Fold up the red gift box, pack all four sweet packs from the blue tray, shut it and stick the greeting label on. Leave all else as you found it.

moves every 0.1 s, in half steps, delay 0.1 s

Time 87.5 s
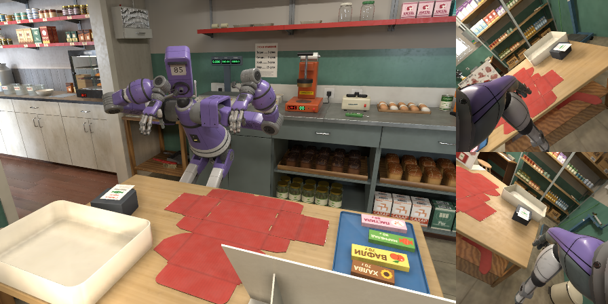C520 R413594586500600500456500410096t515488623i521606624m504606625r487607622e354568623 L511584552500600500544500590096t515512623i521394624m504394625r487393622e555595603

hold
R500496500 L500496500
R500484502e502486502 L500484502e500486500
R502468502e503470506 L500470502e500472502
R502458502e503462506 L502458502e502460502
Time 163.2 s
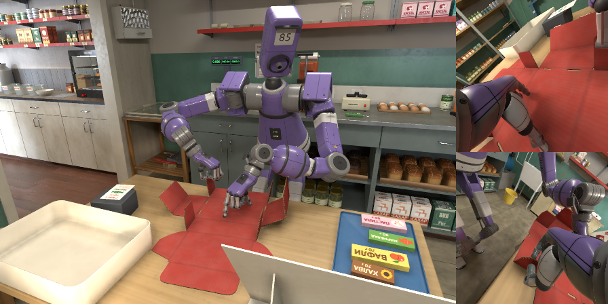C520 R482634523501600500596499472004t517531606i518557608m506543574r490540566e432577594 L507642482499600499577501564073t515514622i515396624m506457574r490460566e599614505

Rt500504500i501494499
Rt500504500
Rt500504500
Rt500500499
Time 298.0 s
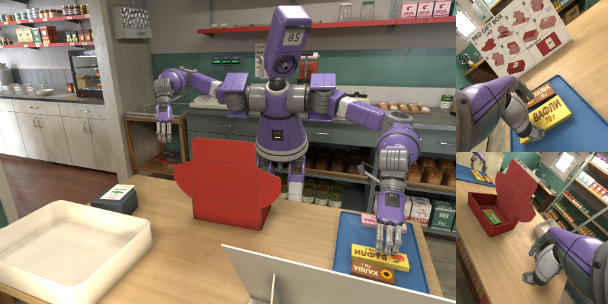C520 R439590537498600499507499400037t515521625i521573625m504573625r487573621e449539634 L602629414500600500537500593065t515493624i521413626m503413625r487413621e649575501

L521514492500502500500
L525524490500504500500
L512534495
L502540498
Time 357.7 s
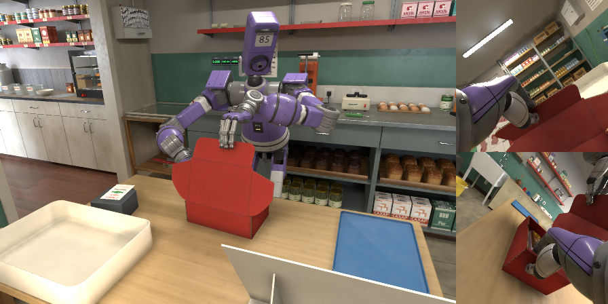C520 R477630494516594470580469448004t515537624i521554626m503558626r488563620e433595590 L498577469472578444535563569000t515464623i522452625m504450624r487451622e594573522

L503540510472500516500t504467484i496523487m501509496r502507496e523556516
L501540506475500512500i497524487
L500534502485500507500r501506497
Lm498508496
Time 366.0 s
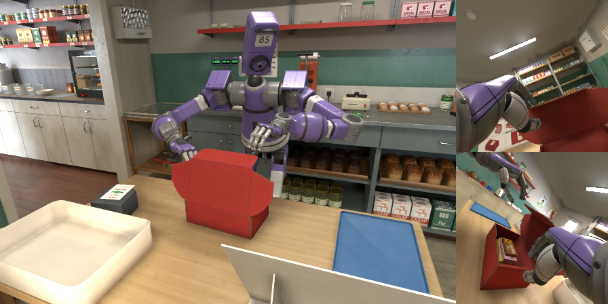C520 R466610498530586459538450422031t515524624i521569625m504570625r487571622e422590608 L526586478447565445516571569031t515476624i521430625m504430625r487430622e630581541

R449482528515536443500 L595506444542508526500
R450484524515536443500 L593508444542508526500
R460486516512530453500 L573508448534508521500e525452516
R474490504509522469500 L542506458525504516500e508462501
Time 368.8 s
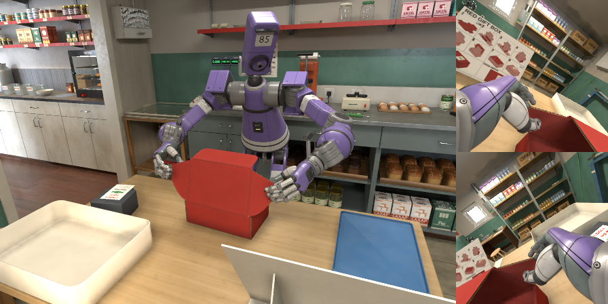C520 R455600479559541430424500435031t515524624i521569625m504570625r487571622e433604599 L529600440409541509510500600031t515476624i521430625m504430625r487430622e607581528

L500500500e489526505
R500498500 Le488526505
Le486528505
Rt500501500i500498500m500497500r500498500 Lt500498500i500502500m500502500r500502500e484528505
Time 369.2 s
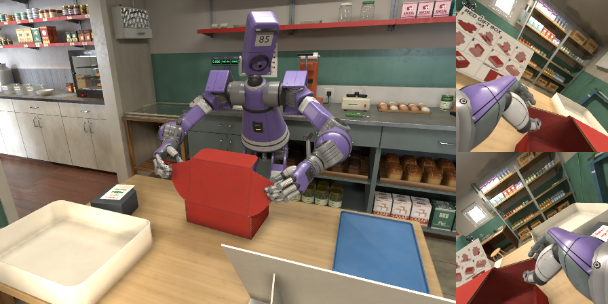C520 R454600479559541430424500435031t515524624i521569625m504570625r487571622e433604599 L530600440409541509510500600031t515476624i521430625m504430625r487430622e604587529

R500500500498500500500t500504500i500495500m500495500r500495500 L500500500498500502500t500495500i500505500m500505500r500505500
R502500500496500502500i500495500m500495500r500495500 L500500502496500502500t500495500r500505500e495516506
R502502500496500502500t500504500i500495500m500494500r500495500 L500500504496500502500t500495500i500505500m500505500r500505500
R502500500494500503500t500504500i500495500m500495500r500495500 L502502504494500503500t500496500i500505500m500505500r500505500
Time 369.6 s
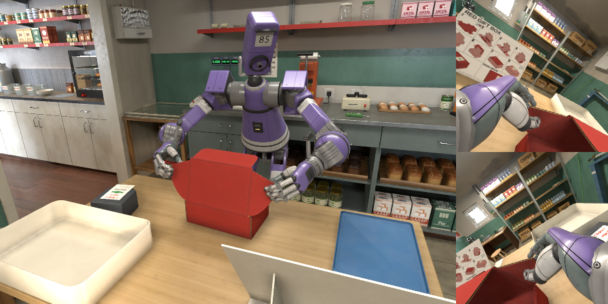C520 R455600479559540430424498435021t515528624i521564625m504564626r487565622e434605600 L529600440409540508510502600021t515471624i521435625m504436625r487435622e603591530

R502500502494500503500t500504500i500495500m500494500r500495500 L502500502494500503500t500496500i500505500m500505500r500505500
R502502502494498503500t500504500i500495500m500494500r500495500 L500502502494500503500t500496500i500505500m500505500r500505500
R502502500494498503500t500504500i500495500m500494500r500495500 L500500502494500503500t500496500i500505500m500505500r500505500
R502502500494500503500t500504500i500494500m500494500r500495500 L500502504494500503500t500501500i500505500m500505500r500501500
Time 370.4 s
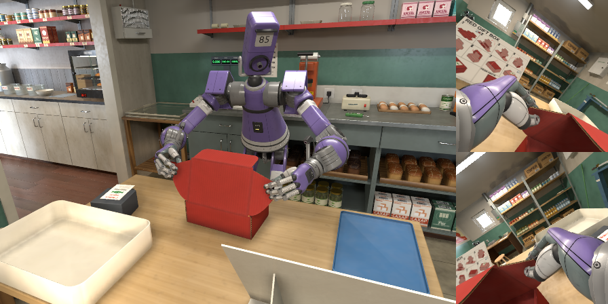C520 R455600479557536426425488435005t515532624i521552626m504552626r487559621e435608602 L530600441407536503508513599006t515468624i521447625m504447625r487441622e604595532

R502500502494500503500t502516495i499495496m500498497 L500500504494500503500t501485496i499506497m500503498
R504502502t502513496m500496497r501498499 L500500504496498504500t501486496i499506498m500505498
R509502509498510500500t501512496i500494498m501493497r501497499 L503504512500490502500r501503499
R518504518500520496500t501511497 L506506525504480500500i500505498m501506497
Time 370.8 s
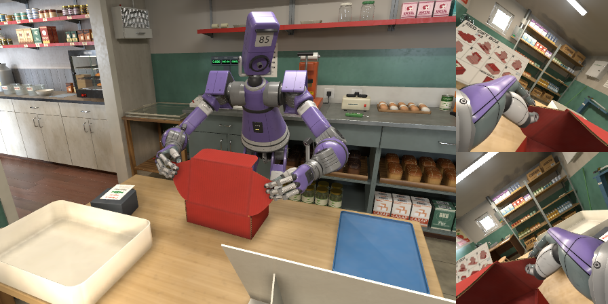C520 R456600480555534424423484438000t515537623i521550624m504554625r488559621e438611602 L530600442406534499505516599000t515463624i520449624m504446625r487441621e606598534

R524504518501524494500 L503506528506476501500
R523502510501522494500m500493497e551538495 L498504526506478503500e541496518
R524502506501522494500e551532491 L490504525506480503500e520510518
R526502506503526494500e562534486 L484504527506478503500e498538524
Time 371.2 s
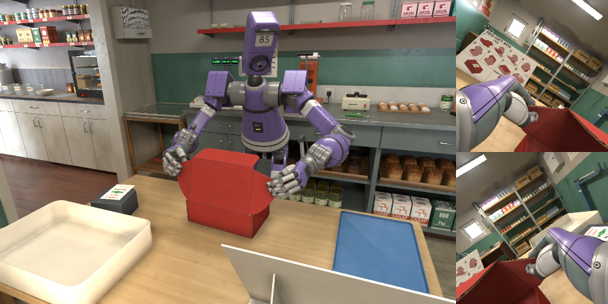C520 R459601483542533416413488452000t514538623i521550625m504553625r488558621e448620603 L531601447407534484488512599000t514461623i521449624m505446625r488442621e616597539

R530504505503530494500e572536480 L482502526506474503500t502491497i499507497e473566530
R532502503501532494500 L482500524506468505500e453580536
R534502501501532494500t502510497i499492497e573522472 L482502522504466504500e438580537
R534502499501534494500e561508467 L482502522504464502500e428572536
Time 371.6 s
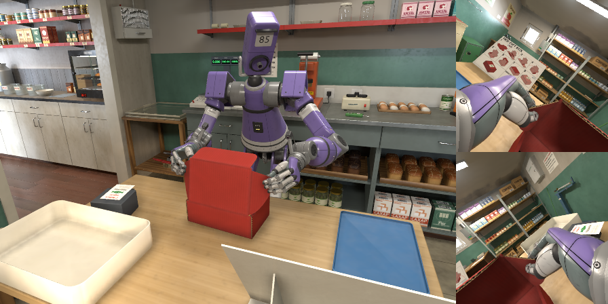C520 R464601484523533408404492472000t515538624i521551625m504552625r488556621e463626598 L528601452412533466467508594000t515462623i520448625m505448624r488444621e608612546

R536502497501534494500e549500464 L480502522504464502500i500509497m500503499r499499500
R537502493500532496500i499492496m500496498r500501500e542492460 L478502522504466502500
R539502490500532496500e540486455 L472502524504468504500
R539502488498532496500e538480453 L470502523504468504500
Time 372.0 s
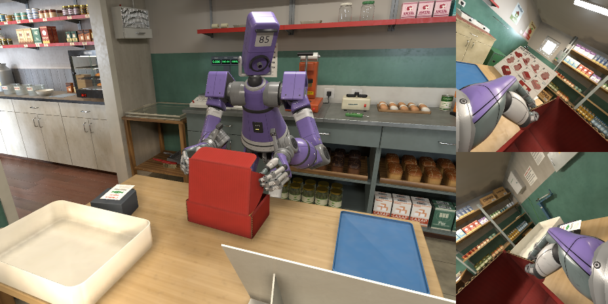C520 R470601483501532405400495497000t516537624i521552625m504551624r488557621e472625590 L524601456422532445444505583000t516462624i521447625m505448624r487443621e592623552

R537502487498530498500e542480456 L468502521502470502500i500508497e426520519
R529502491500520498500i499492497m501498499 L472502516502478502500e451510510
R519500494
R510500497500500500500
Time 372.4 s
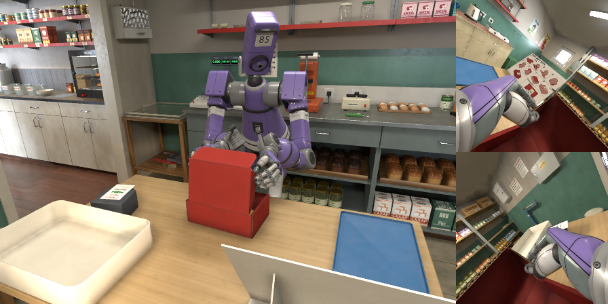C520 R474601482486532406401497513000t517538624i521554626m504552625r488557621e479622584 L521601458432531433431504572001t517462624i521445626m504447625r487443621e582626555

Lt498491497i499511496
Rt499510496m500495498
hold
R510506503498496500500t498509497m500496499 L497506510498502500500
R515514511496496502500t498508497 L502514518496502502500t498492498i499510496m500503499
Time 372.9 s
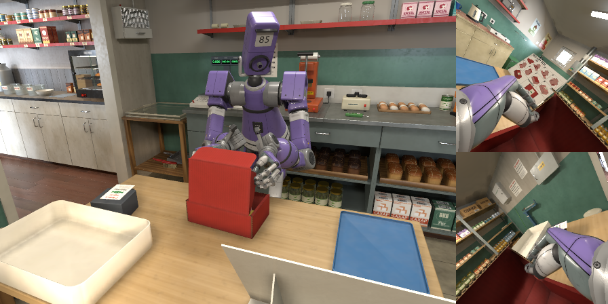C520 R474601482486531406401496514000t516538624i521554626m504552625r488557621e479623584 L521601458432531433431504572001t517462624i521445626m504447625r487443621e582626556

R518520520494496503500i499491496 L506520523494502503500t498493498
R518524520491496505500r500501501 L508522523494502503500
R514526517491496505500 L508526521494502503500
R512528517492496503500t500508498 L508528519492502503500
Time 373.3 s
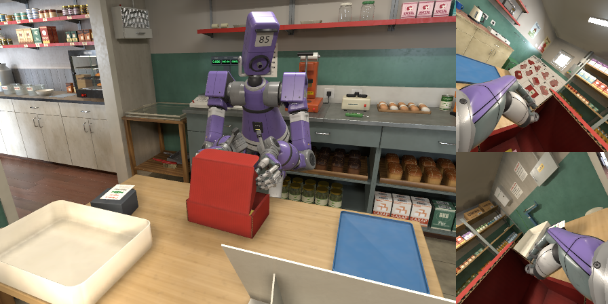C520 R477605486486525404401494513001t515537624i521555626m504552626r488558621e478627590 L523605463431526432431506572002t515463624i521445626m504447625r487443621e585630563

R511530517492498503500 L509530517492502503500
R509530515494498503500 L507530515493500505500
R509532513494498503500e490510521 L507532513493500505500e509512533
R507534513491498505500 L507536513492502503500t502493498m500501499
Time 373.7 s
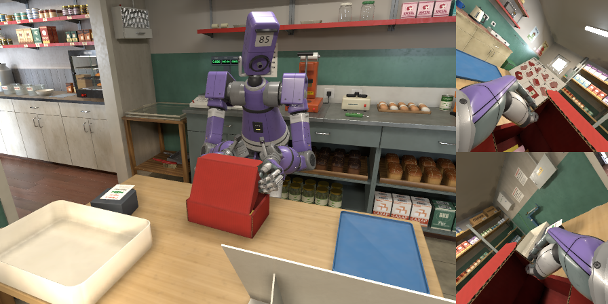C520 R478610490485519403401492513001t515537624i521554625m504552626r488558622e477629596 L526610467431518430430508571001t514463624i521445626m504448625r487443621e587633570

R507534511491498505500 L507536511492502503500
R507534509492498503500 L505536509494500503500e501510528
R506524505 L502526504496500502500i499511496m500501500e503504514
R504514500500498502500 L500516502e504502504
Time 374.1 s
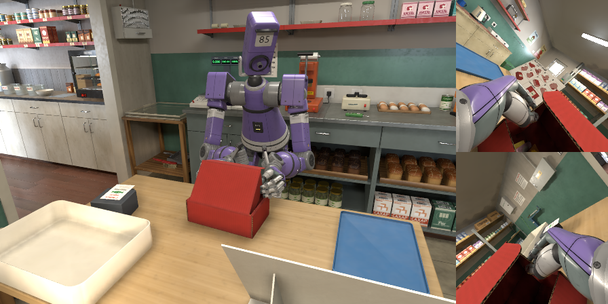C520 R479616493485511402402490514001t515537624i521554625m504552626r488558622e477631599 L527616469430512430430511571001t515463624i521446626m504448625r487443621e588635576

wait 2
Rt501508497r500499499 Lt501493498i499509497
Lt500497499i500504499
Lt500501500i500499500m500499500
Lr500499500
Ri499491497r500501501 Lt500502500i500499500m500498500r500498500
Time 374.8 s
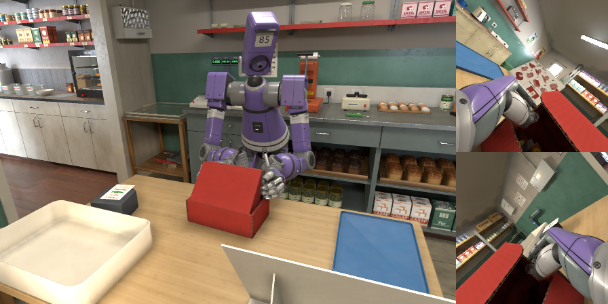C520 R479617493485511402402489514000t515537624i521554625m504552626r488557621e476631599 L527616469430511430431511571004t515464624i521444626m504447625r487442621e588635576

Lt500502500i500498500m500497500r500497500
Lt500504500i500497499m500496500r500495500
Ri500491497r500499500 Lt500509500i500489499m500488500r500489501
Lt500514500i500482498m500486500r500482501
Lt500517500i499477497m500480500r500480500
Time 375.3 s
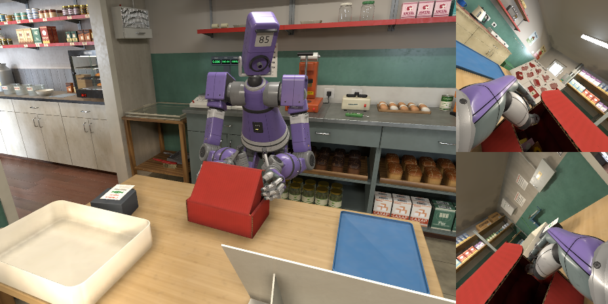C520 R479617493485511402402489514000t515537624i521553625m504551626r488558622e476631599 L527617469430512430431511571019t515471624i522436625m504438625r487433621e588635576

Rt500508498i499490496r500499500 Lt500518500i499480499m500479500r500482500
Lt500514500i499489501m500484500
Lt500507500i500497502m500492500r500496500
Lm500498500r500501500
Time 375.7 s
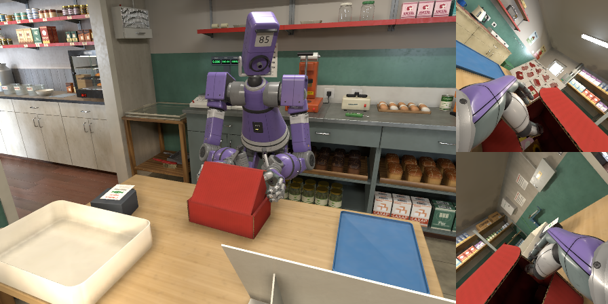C520 R479617493485511402402489514000t515537624i521552625m504551626r488557622e476631599 L527617469430512430431511571062t515491624i521413625m504415625r487413621e588635576

hold
hold
hold
L513498511
L532496529
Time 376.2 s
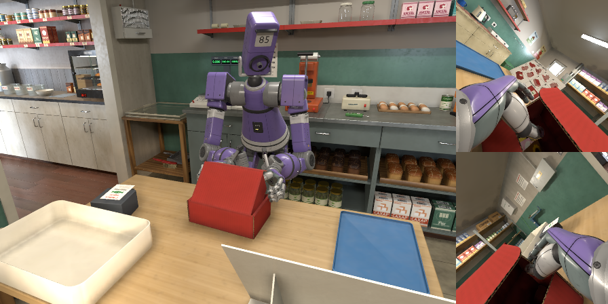C520 R479617493485511402402489513000t515537624i521552625m504551626r488557621e476631599 L527617469430512430431511571063t515492624i521414625m504414625r487414621e589635577

L547486536503504492500
L553472533504512482500e607472492
L551458519507522468500
L542450500512530455500
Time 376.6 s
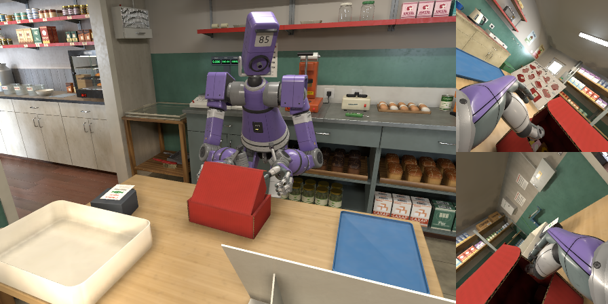C520 R479617493485511402402489513000t515537624i520552625m504551626r488557621e476631599 L537613477427520434436516575063t515492624i521414626m504414625r487414621e610630575

L537444489513536447500
L535444487513536445500
L531446487515536445500
L525444486515536445500
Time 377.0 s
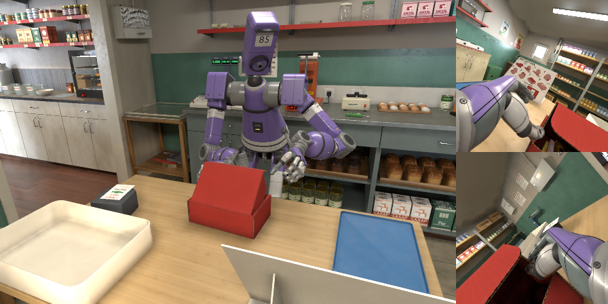C520 R479617493485511402402489513000t515537624i520552625m504551626r488557621e476631599 L545603476428553456465527590063t515492624i521414626m504414625r487414621e634601557

L507450485513534445500
L481456484513534445500
L453464488515534447500
L433468490515536447500
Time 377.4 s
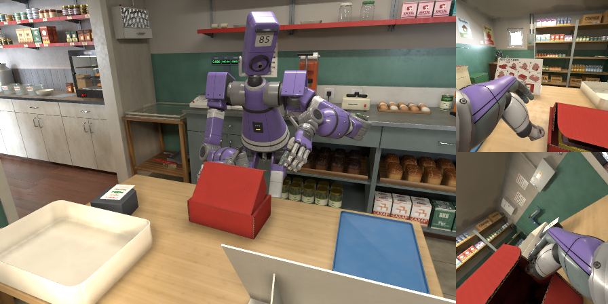C520 R479617493485512402402489513000t515537624i520552625m504551626r488557621e476631599 L545594474448583479500524597063t515492624i521414626m504414625r487414621e629585542

L423472491513536447500
L419472491511536447500
L410480496511534449500
L403490507510530453500
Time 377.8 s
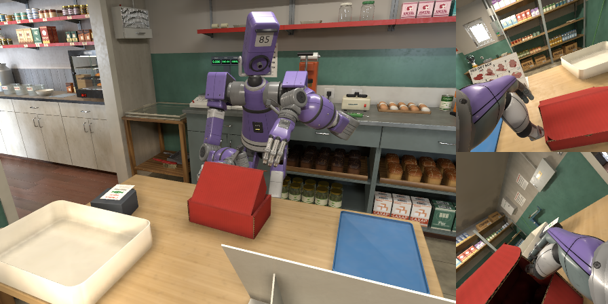C520 R479617493485512402402489513000t515537624i520552625m504551626r488557621e477631599 L529589472481598498533508594063t515492624i521414626m504414625r487414621e604576525

L400508523507522467500e388460470
L406526538503510484500
L422536541501504494500
L434536538
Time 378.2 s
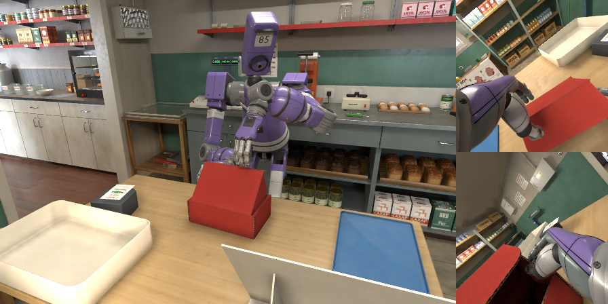C520 R479617493485512402402489513000t515537624i520552625m504551626r488557621e477631599 L509592479502600505545494589063t515492624i521414626m504414625r487414621e584572521

L458522524
L483508511
L498502502
hold
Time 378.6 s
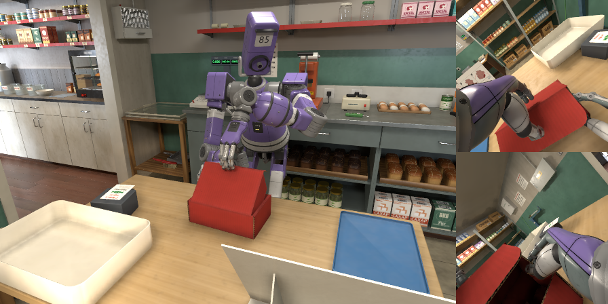C520 R479617493485512402402489513000t515537624i520552625m504551626r488557621e476631599 L502596483503600505546495589063t515492624i521414626m504414625r487414621e580574521

hold
L502512496496500504500
L507522495491500505500
L509528495491498505500
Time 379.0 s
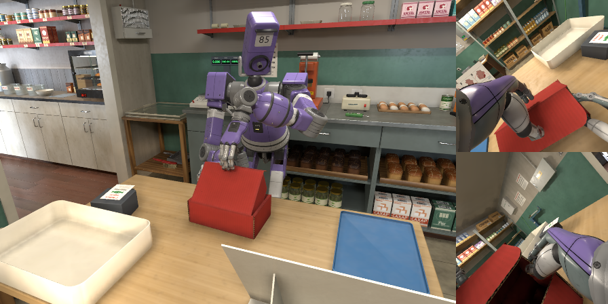C520 R479617493485512402401489513000t515537624i520552625m504551626r488557621e476631599 L502597483501600502546497589063t515492624i521414626m504414625r487414621e582576522

L505524494492498503500
L502518498496500502500
hold
hold
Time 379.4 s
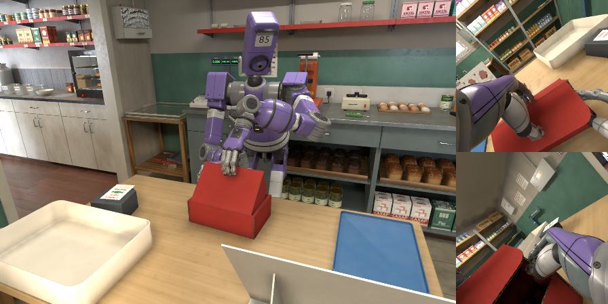C520 R479617493485512402401489513000t515537624i520552625m504551626r488557621e476631599 L503601482499600498545502589063t515492624i521414626m504414625r487414621e584579522

hold
Rt500504499i500495498m500499499
Rt500501500i500499500m500499500
Rt500499500i500501500m500501500r500501500
Rt500498500i500502500m500502500r500502500
Rt500498500i500502500m500503500r500503500
Rt500497500i500502500m500503500r500504500
Rt500492500i500511500m500510500r500508500
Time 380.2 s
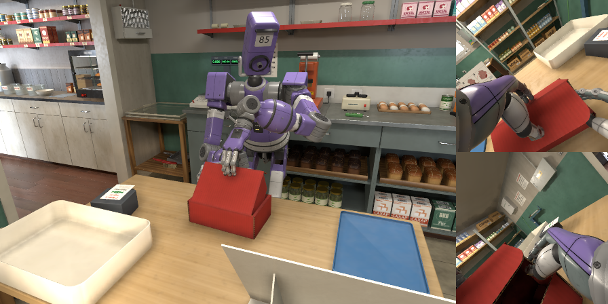C520 R480617493486512402401489513006t515534624i521555626m504554626r488559621e476631599 L503602482499600498545502589063t515492624i521414626m504414625r487414621e584579522

Rt500488500i500517500m500516500r500510500
Rt500491500i500513500r500509500
Rt500496500i500505500r500505500
hold
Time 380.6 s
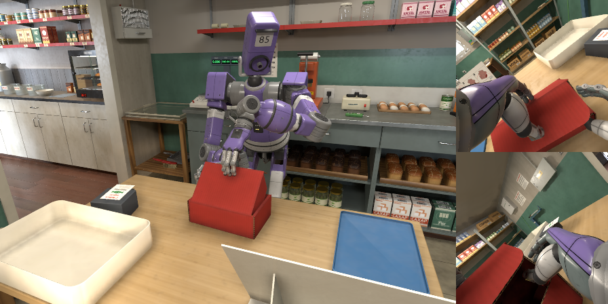C520 R480617493486512402401489513032t515523624i521571626m504569626r488570621e476631599 L503602482499600498545502589063t515492624i521414626m504414625r487414621e584579522

hold
hold
hold
R501500512
R505496535
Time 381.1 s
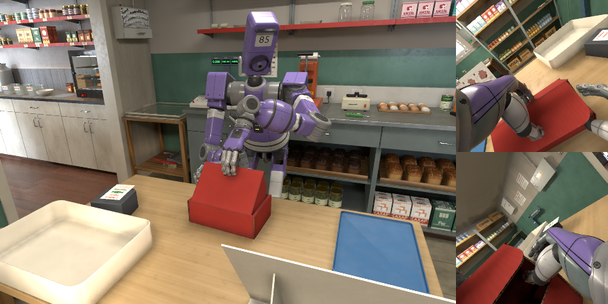C520 R480617494486512402401489513032t515523624i521570626m504570626r488571622e476631600 L503602482499600498545502589063t515492624i521414626m504414625r487414621e584579522

R507494553 L500500500
R509494559e490512541 Lt501500501
R495492550502494500500e472506540 L500506498494500503500
R471488535508486503500e446498541 L498516496483500509500
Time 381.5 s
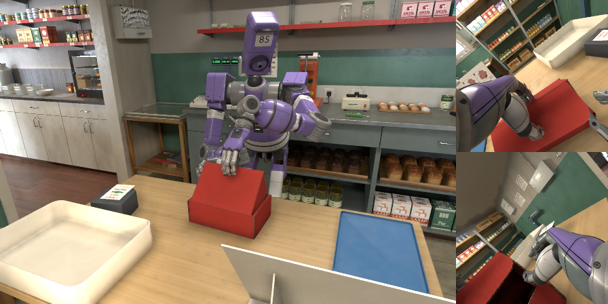C520 R480615505487513402401489511032t515523624i521570626m504570626r488571622e473634609 L503602482498600496545504589063t515492625i521414626m504414625r487414621e585579523

R453486528514478505500e426490545 L498524496479500510500t500500499
R447484527516474505500e413480548 L498528498481500510500t499499499i500501500m500501500r500504500
R445484529518474506500e407468550 L498532496483500509500t500495500i500504500m500502500r500505500
R445482529517474508500e401454551 L497534494485500507500
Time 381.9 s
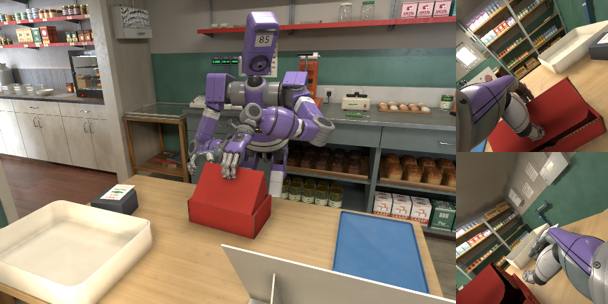C520 R470613511504524403401485492032t515523624i521570626m504570626r488571622e455629619 L502607480491598482544520587062t515492624i521415625m504415625r487417621e590585525

R445482529517472508500e401442551 L497532494488500505500t500493500i500505500m500504500r500504500
R445482529518472506500e401430553 L497532494489500505500t500495500r500501500
R445482527518474506500e405418554 L498534496487500507500t500497500i500502500
R450484524516476505500e417412549 L504534502483500509500t500499500m500501500
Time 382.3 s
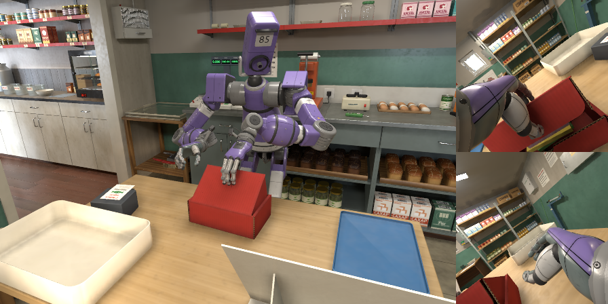C520 R459609518522537410406483470032t515523624i521570626m504571626r488571622e434615630 L502613479486595473543531585057t515489625i521418625m504418625r487420621e592590527

R462488519512482503500 L505528507483500509500t501500500
Li500499500
R496500502502498500500 L500508500t501500500
Lm499500500
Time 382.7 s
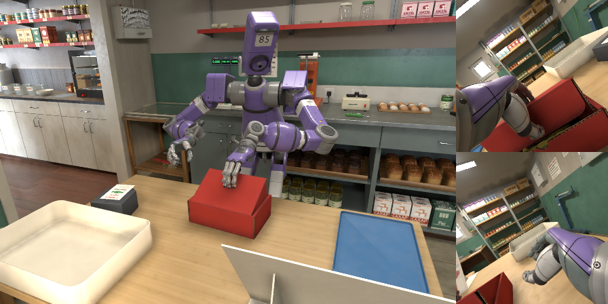C520 R455608521529542414409483461032t515523624i521570626m504571626r488571622e426605635 L502616480483592465542539582059t516491625i521417625m504417625r487419621e595594529

hold
Lt500499500
hold
L500504498502500500500t500499500
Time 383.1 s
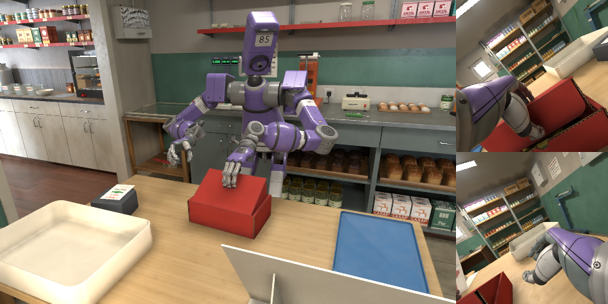C520 R455608521529542414409483461032t515523624i521570626m504571626r488571622e426605635 L502616480483592466542539582061t516492624i521416625m503417625r487419621e595594529

L496504502513500493500t500499500
L493504505523498488500t500501500i500499500m500499500
L493506505532498485500i500499500m500499500r500498500
L497508506534500483500t500501500i500498500m500499500r500498500e469470483
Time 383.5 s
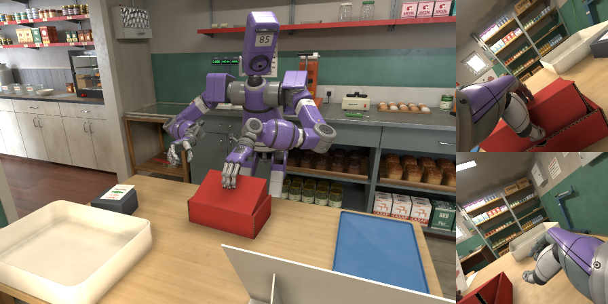C520 R455608521529542414409483461032t515523624i521570626m504571626r488571622e426605635 L502616481490597479543524587066t515495624i521415625m503414625r487419621e590591527

L500510504534502483500t500501500i500498500r500497500
L500512504534500483500t500501500m501500500
L500516502532500485500t501500500m501501500
L498518502527500486500
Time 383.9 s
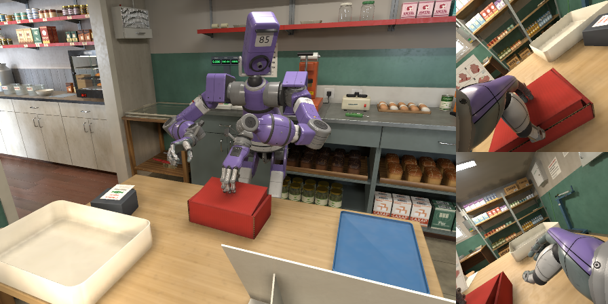C520 R454608521529542414409483461032t515523624i521570626m504571626r488571622e426605635 L502618482501600503545497589068t515495624i521413625m503411625r487416621e583585524

L500522502519500492500t500499500m501503500
L500520502
L502512500m500501500
L502512500m500499500
